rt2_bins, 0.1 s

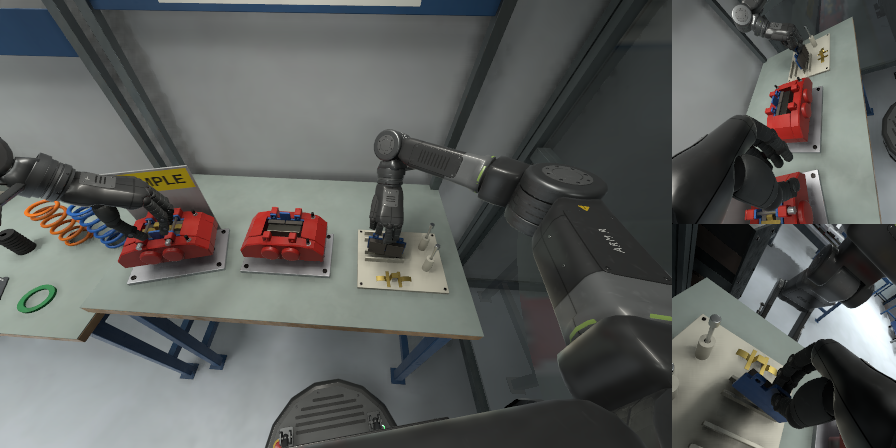R 451 -202 106, 1 -1 -100, -97 25 -1, 0, tips 16 39 123, 23 56 124, 8 54 125, -10 41 57, -22 41 52. L 425 299 239, 0 0 -100, -34 94 -1, 20, tips 15 -29 125, 21 -64 126, 4 -64 125, -12 -65 122, -28 -67 109. Base. Head -8 48. Camera 78 -10 604, 65 -9 -75, -14 -99 0

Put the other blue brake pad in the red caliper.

0 128 132 134 127 127 110 255 128 128 128 128 128 128 128 128 128 128 128 128 128 128 128 128 128 128 128 128 128 202 128 128 128 128 128 128 128 128 128 128 128 128 128 128 128 128 128 128 128 128
